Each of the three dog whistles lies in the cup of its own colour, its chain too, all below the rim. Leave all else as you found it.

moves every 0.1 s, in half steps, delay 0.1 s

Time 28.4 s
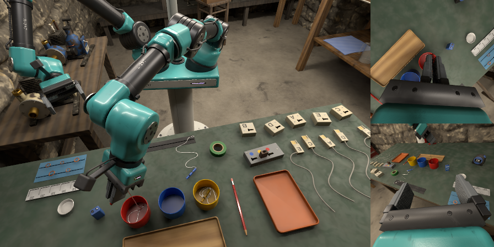C547 R396604372560521423421499439094 L452616296464585462425498566007

L506572508514496485500
L505558506510496490500
L502548503505498494500
L500534500
L500524500502500499500
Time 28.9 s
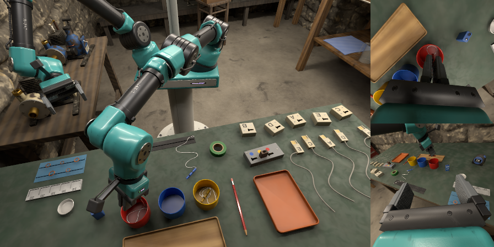C547 R396604372560521423421499439094 L453634299477593471423500563007

L500510500
hold
hold
hold
hold
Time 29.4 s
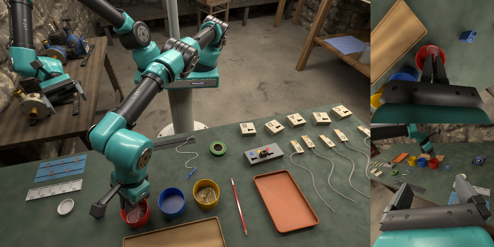C547 R396604372560521423421499439094 L453637299477593472422500563007

hold
hold
hold
hold
hold
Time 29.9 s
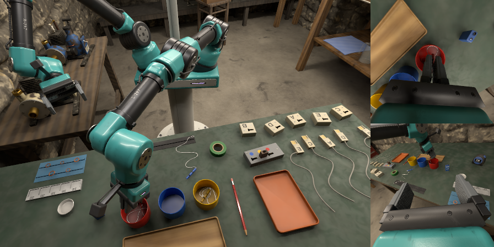C547 R396604372560521423421499439094 L453637299477593472423500563007

hold
hold
hold
hold
hold
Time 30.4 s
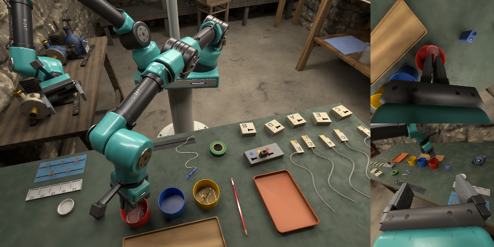C547 R396604372560521423421499439094 L453637299477593472423500563007

hold
hold
hold
hold
hold
